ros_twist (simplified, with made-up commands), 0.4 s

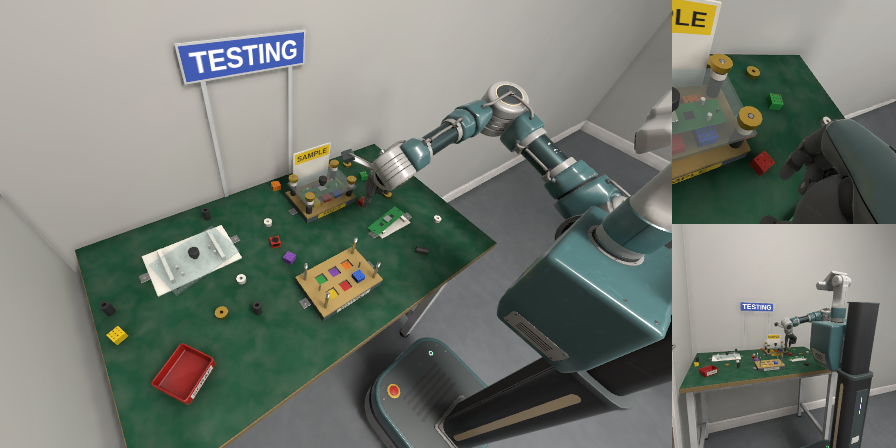R 514 45 877, 11 8 -99, 57 -82 0, 22, tips 15 21 124, 15 72 125, 6 43 74, -10 40 66, -21 39 60. Base. Camera 134 564 1460, 45 -49 -75, -63 -77 12

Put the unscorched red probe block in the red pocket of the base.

twist: {linear: {x: 0.088, y: -0.095, z: -0.099}, angular: {x: 0.03, y: -0.06, z: -0.57}}
gripper: {position: 0.023}
thumb: {thumb_x: 0.000, thumb_y: 0.000, thumb_z: 0.000}
index: {index_x: 0.000, index_y: 0.000, index_z: 0.000}
middle: {middle_x: 0.000, middle_y: 0.000, middle_z: 0.000}
ring: {ring_x: 0.000, ring_y: 0.000, ring_z: 0.000}
little: {little_x: 0.000, little_y: 0.000, little_z: 0.000}
cmd_vel: {linear: {x: 0.000, y: 0.000}, angular: {z: 0.000}}
